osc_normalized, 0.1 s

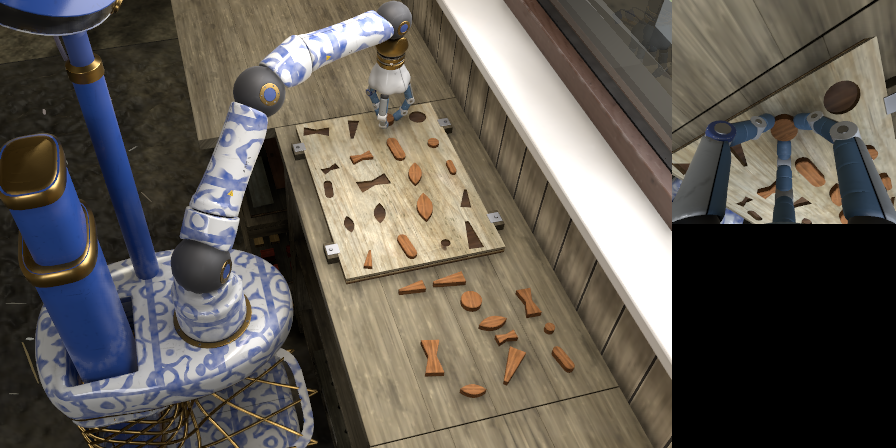R 522 320 833, 0 0 -100, 49 -87 0, 27, tips 0 -21 146, 18 11 146, -19 11 146. Base. Camera 90 -921 1943, 16 64 -75, 97 -25 0

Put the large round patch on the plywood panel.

[0.000, 0.001, 0.002, 0.000, 0.000, 0.000, 0.59, 0.000, -0.006, 0.001, 0.000, 0.000, 0.000, 0.000, 0.000, 0.000, 0.000, 0.000, 0.000]
